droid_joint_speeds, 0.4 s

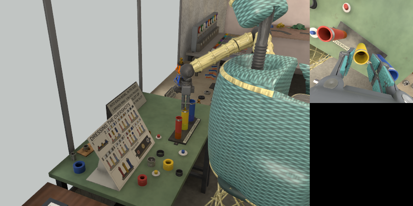R joints 123 69 37 126 -94 -66 22, 556 -380 187, 0 0 -100, 50 -87 0, 46. Torso joints 832. Base. Camera -237 1031 1064, 52 -71 -47, -81 -59 0

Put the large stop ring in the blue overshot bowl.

[-0.09, -0.36, 0.19, -0.14, 0.22, 0.05, 0.13, 0.43, -0.001, 0.000, 0.000, 0.000]
